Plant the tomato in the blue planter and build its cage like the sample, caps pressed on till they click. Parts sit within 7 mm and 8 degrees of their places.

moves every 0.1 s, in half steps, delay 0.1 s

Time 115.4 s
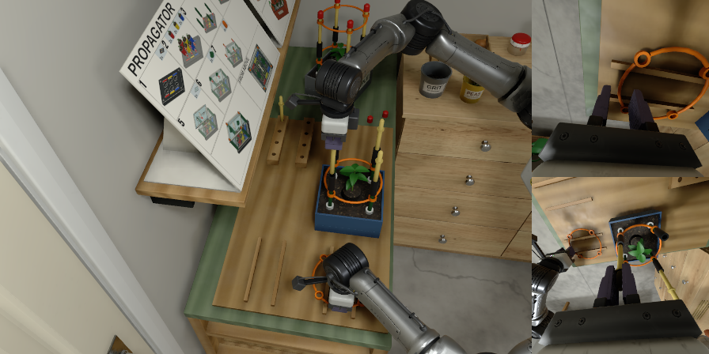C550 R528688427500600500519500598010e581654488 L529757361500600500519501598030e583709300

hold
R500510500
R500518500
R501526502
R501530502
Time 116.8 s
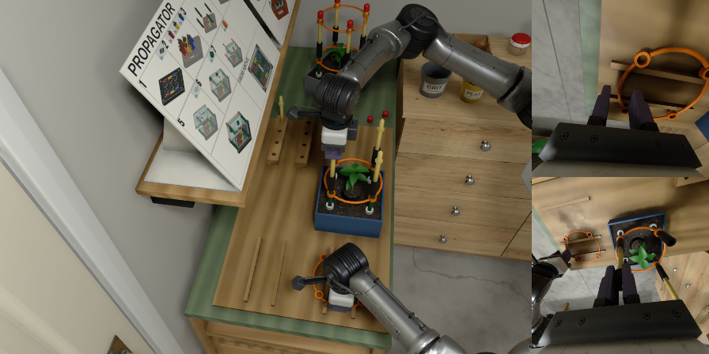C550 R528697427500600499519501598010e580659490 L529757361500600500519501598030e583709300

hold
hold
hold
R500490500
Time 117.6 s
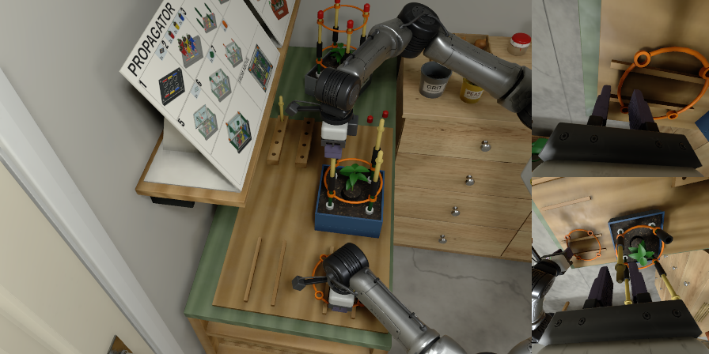C550 R528692427500600499519501598028e580657489 L529757361500600499519501598030e583709300

R486486576502500511500
R487516597503500512500
R490540598502500511500
R493560591502500511500e531530568
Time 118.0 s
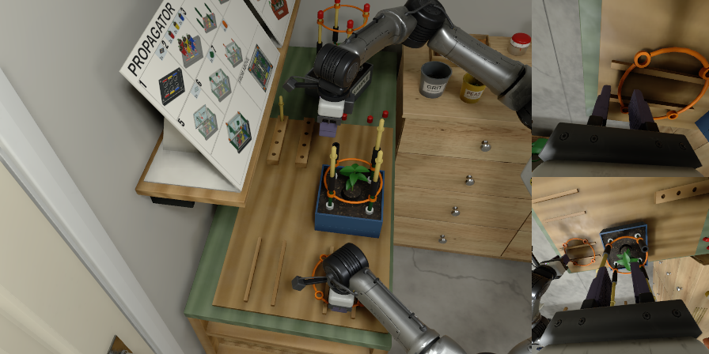C550 R526688442493600501519500598032e585656498 L529757361500600500519501598030e583709300

R494568585502500511500
R493570581504502509500
R491570580503502508500
R486568581502500506500
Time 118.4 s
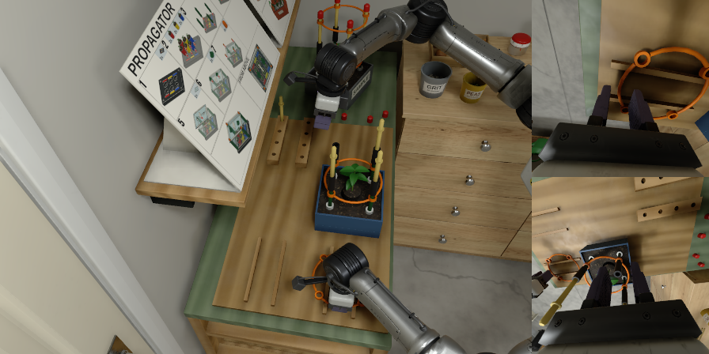C550 R524702461486599503519500598032e592664513 L529757361500600500519501598030e583709300

R482566586502500506500
R478560586502500506500e525530534
R473556587502500506500e520526527
R467550589502500506500e517528522
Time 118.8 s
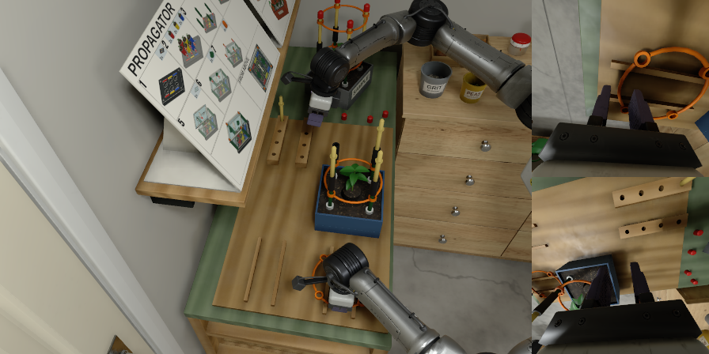C550 R520716479481598504519500598032e597672522 L529757361500600500519501598030e583709300

R464544591501500504500e510528515
R459536591501500504500e502522506
R453528593
R452522594501500504500
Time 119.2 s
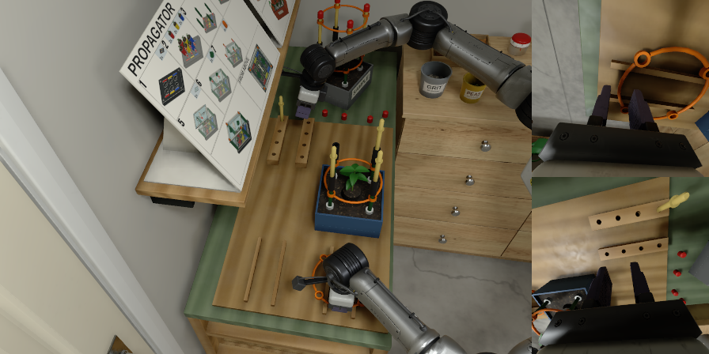C550 R513726499478597504519500598032e599678525 L529757361500600500519501598030e583709300

R448518592
R449514586
R451512578501500502500
R461518557
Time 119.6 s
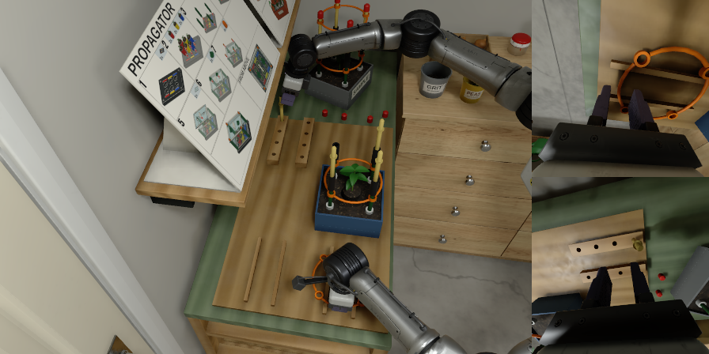C550 R502731519476597504519500598032e594683521 L529757361500600500519501598030e583709300

R478530529501500502500
R491538508e491512489
R498542501
R499532498
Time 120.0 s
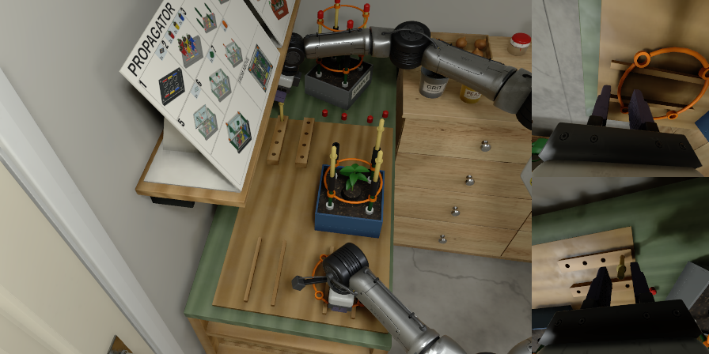C550 R496737527475597505519500598032e589687516 L529757361500600499519501598030e583709300

R499514498
hold
hold
R500500500501500502468
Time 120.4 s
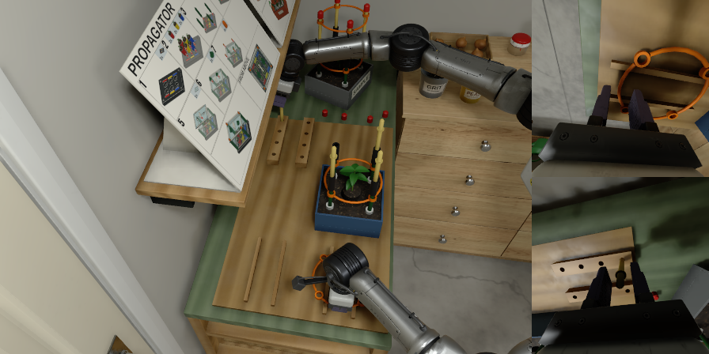C550 R496741527475597505519500598032e589688516 L529757361500600500519501598030e583709300

hold
hold
hold
hold
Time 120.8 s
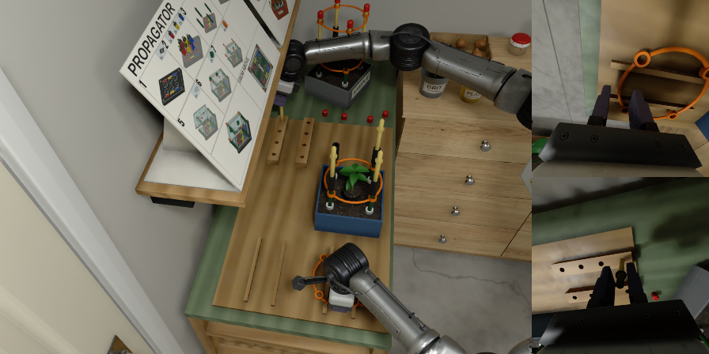C550 R496741527475597505519500598017e589688516 L529757361500600500519501598030e583709300

R500500500
hold
hold
R500492500
R500476500
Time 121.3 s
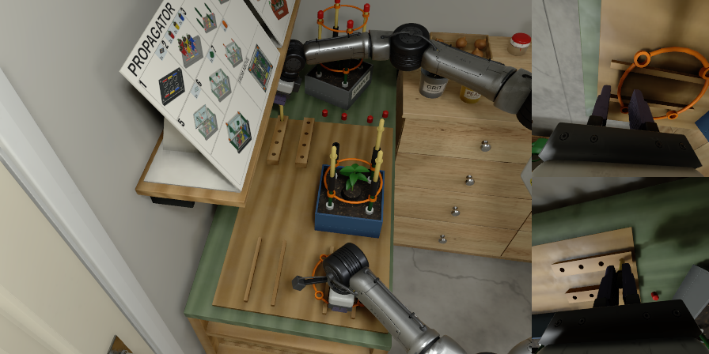C550 R496741527475597505519500598010e589688516 L529757361500600500519501598030e583709300

R501462497
R504456492
R518458473
R538466449
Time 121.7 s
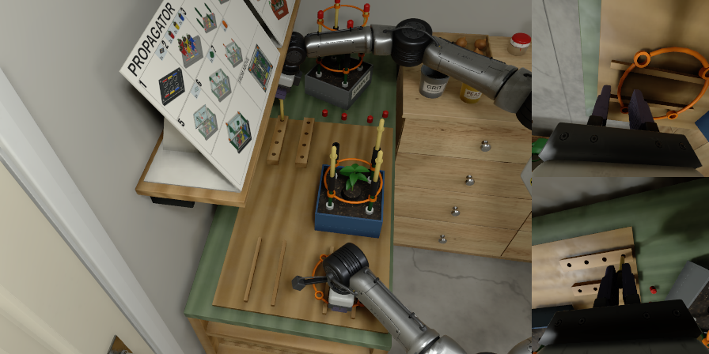C550 R497733526474597505519500598010e590685517 L529757361500600500519501598030e583709300

R553476427
R560482417e543478536
R558480414e534478526
R554472414e525480517
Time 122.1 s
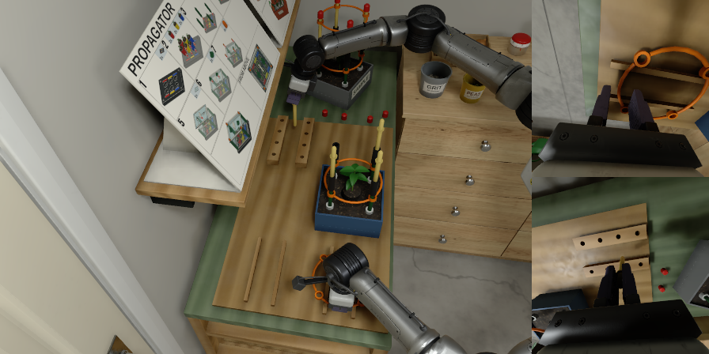C550 R509727510474596506519499598010e599680525 L529757361500600500519500598030e583709300

R546458417e514478507
R536444424e502472496
R529432424e498466489
R526430423
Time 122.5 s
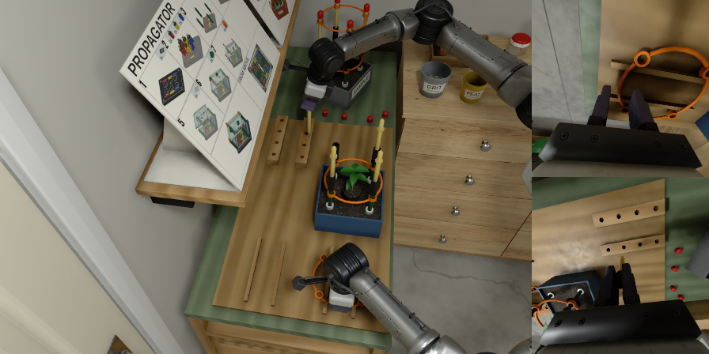C550 R518717493474596506519499598010e603675527 L529757361500600500519501598030e583709300

R526430423
R528434422
R528436422
R528440419e486460471
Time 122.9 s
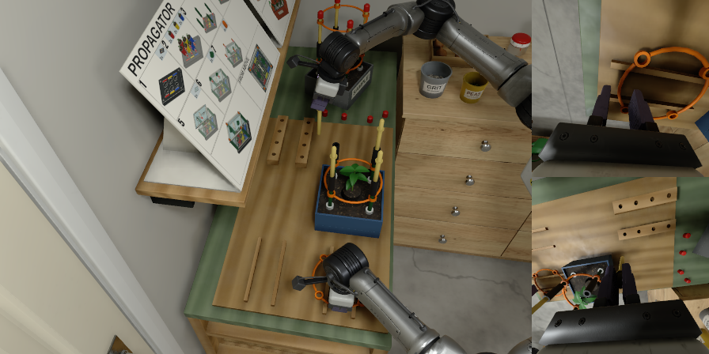C550 R524702476474596506519499598010e601668523 L529757361500600499519501598030e583709300

R529444416498502501500e485456467
R530446418
R526456430
R519470449
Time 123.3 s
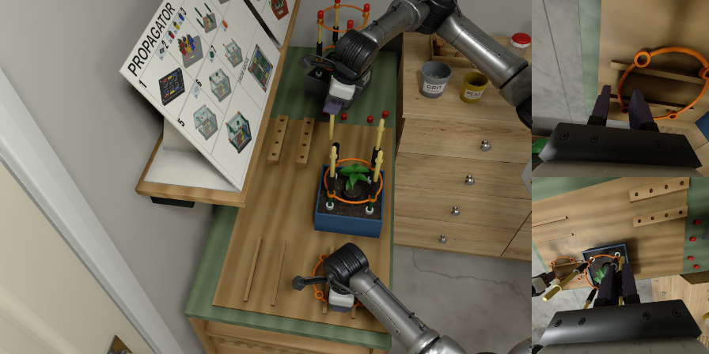C550 R530690458474596505520500598010e597659516 L529757361500600499519501598030e583709300

R511484469
R504494488
hold
hold
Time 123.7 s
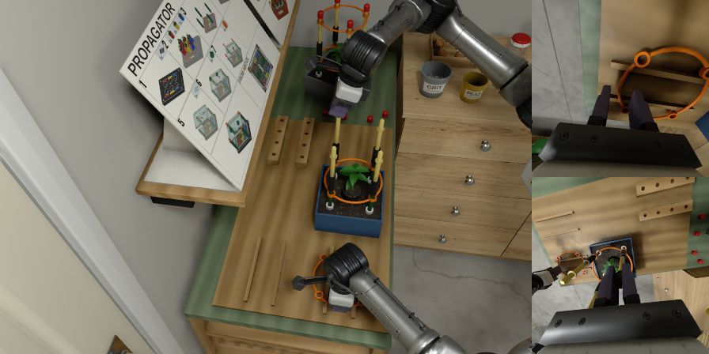C550 R532687453474596505520500598010e596656512 L529757361500600500519501598030e583709300

hold
R499510503
R499518503501500497500
R500526500
R500530500
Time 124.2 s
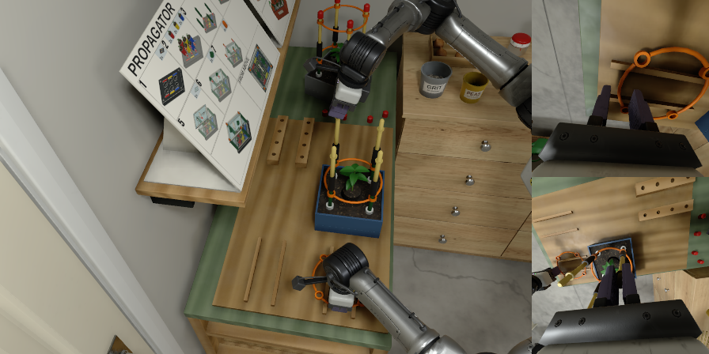C550 R532689453475597505520500598010e595657513 L529757361500600500519501598030e583709300

R500530500
R500526500
R500516500
hold
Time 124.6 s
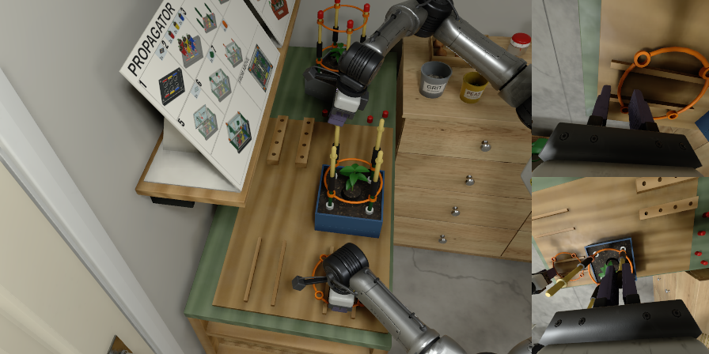C550 R532695453475597505520500598010e595660514 L529757361500600500519501598030e583709300

hold
hold
L502518499502500499500
L502534499
